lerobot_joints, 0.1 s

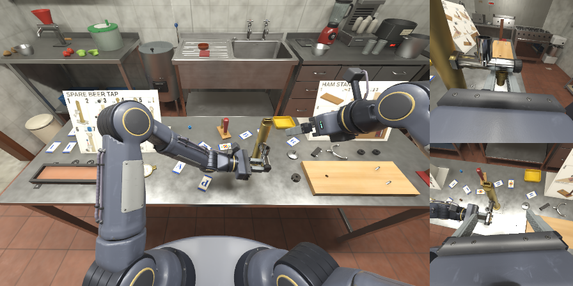R joints -27 -21 -15 108 -22 58 -5, 389 -269 333, 59 16 -79, 26 -97 0, 110. L joints -16 54 11 109 -78 -46 17, 399 -198 121, 2 -98 -18, -100 -2 1, 22. Torso joints 527. Base. Head 0 49. Camera 50 -2 658, 66 0 -75, 0 -100 0
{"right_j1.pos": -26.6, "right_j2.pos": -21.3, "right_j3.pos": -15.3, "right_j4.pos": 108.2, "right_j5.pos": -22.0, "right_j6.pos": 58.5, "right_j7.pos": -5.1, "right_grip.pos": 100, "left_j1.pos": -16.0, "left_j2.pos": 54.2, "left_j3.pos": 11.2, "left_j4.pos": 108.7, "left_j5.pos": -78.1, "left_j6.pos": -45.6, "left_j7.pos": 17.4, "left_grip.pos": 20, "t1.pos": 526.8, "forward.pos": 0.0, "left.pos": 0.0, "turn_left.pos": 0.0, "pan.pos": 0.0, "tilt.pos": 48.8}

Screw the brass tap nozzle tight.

{"right_j1.pos": -26.6, "right_j2.pos": -21.3, "right_j3.pos": -15.2, "right_j4.pos": 108.2, "right_j5.pos": -22.0, "right_j6.pos": 58.5, "right_j7.pos": -5.1, "right_grip.pos": 100, "left_j1.pos": -15.8, "left_j2.pos": 54.0, "left_j3.pos": 11.6, "left_j4.pos": 110.1, "left_j5.pos": -74.0, "left_j6.pos": -45.5, "left_j7.pos": 14.1, "left_grip.pos": 12, "t1.pos": 526.7, "forward.pos": 0.0, "left.pos": 0.0, "turn_left.pos": 0.0, "pan.pos": -0.2, "tilt.pos": 48.7}
